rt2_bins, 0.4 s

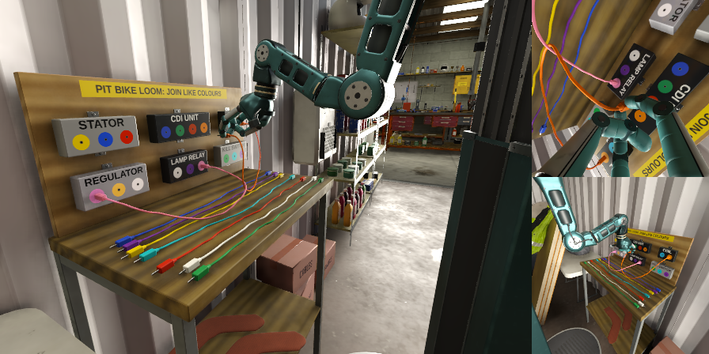R 502 -155 182, 76 -13 -63, 62 -11 77, 21, tips 0 30 106, 14 8 152, -8 5 149. Base. Camera 203 560 267, 25 -93 -27, -97 -25 -2

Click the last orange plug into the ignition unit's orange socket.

0 160 94 140 128 130 112 245 128 128 128 128 128 128 128 128 128 128 128 128
